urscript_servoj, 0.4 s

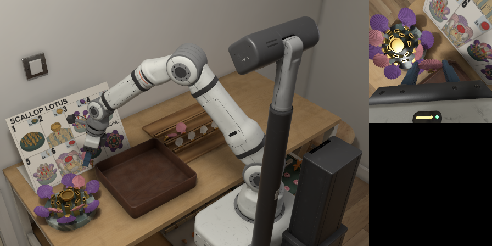R joints -29 34 98 14 31 -33, 587 330 164, 20 26 -95, 79 -62 0, 52. Torso joints 512. Base. Camera -575 844 1205, 62 -52 -59, -64 -77 0
servoj([-0.5146, 0.5874, 1.7158, 0.2442, 0.5443, -0.5786])
rq_move(135)
set_torso([0.512])
set_base([0.000, 0.000, 0.0000])

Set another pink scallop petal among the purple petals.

servoj([-0.6817, 0.7370, 1.4736, 0.1955, 0.5984, -0.4825])
rq_move(159)
set_base([0.000, 0.000, -0.0001])
